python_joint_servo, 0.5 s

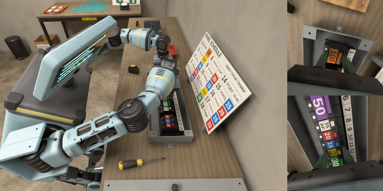R joints 136 -5 -93 52 102 -94 -25, 594 49 933, 0 1 -100, 99 -14 0, 43. L joints 147 36 -114 71 111 -86 113, 628 288 933, 1 -1 -100, 99 -15 1, 43. Torso joints 308. Base. Camera 393 -580 1565, 9 73 -68, 99 -15 -2
right.servo_j([2.370, -0.087, -1.622, 0.904, 1.786, -1.642, -0.437])
right.gripper.move(0.043)
left.servo_j([2.566, 0.624, -1.991, 1.245, 1.940, -1.508, 1.966])
left.gripper.move(0.043)
torso.move(0.308)
base.move(0.000, 0.000, 0.000)

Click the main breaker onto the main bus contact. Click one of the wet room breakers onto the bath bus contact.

right.servo_j([2.365, -0.094, -1.620, 0.887, 1.790, -1.651, -0.445])
right.gripper.move(0.065)
left.servo_j([2.559, 0.618, -1.991, 1.238, 1.938, -1.512, 1.965])
left.gripper.move(0.065)
